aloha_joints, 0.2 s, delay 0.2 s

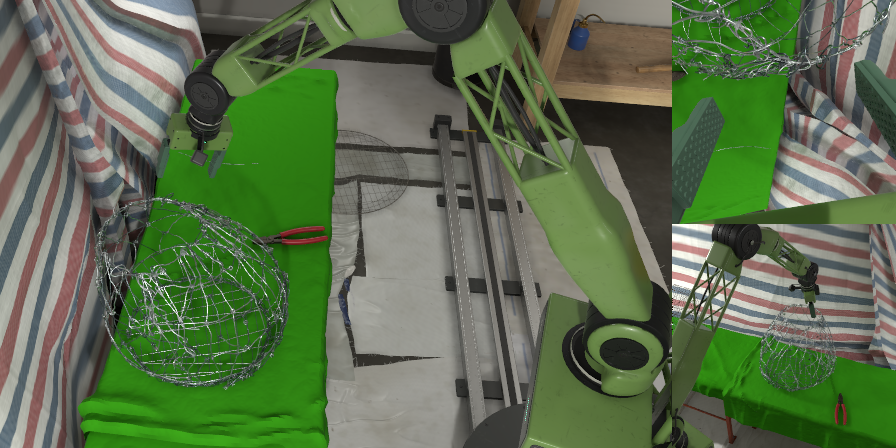R joints 2 35 97 0 30 -130, 938 -31 412, 31 -1 -95, 75 62 24, 94. Torso joints 496. Camera 373 982 1408, 17 -69 -70, -95 -31 8
[0.036, 0.608, 1.698, 0.006, 0.523, -2.273, 0.91, 0.496]

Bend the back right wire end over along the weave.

[0.018, 0.496, 1.882, 0.025, 0.463, -2.268, 1.00, 0.496]
